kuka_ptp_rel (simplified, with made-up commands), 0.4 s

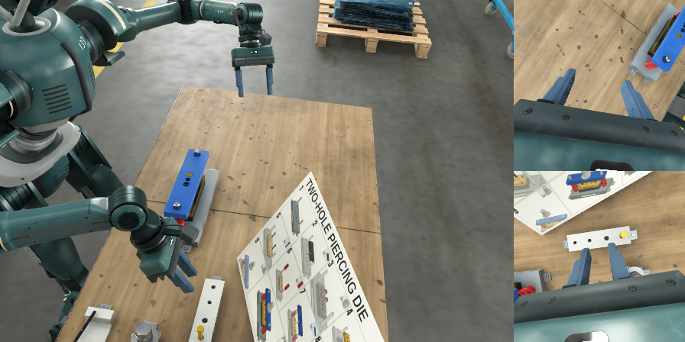R joints 81 56 -78 93 -103 69 19, 582 -290 143, 44 14 -89, 31 -95 0, 28. L joints 70 73 -56 104 -78 76 -25, 482 303 212, 32 -44 -84, -81 -58 0, 72. Torso joints 375. Base. Camera 876 -784 925, -24 71 -66, 93 37 6

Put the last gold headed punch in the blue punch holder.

R: PTP_REL {A1 -2.86, A2 -1.96, A3 -0.15, A4 -10.29, A5 0.21, A6 -4.03, A7 -5.12}
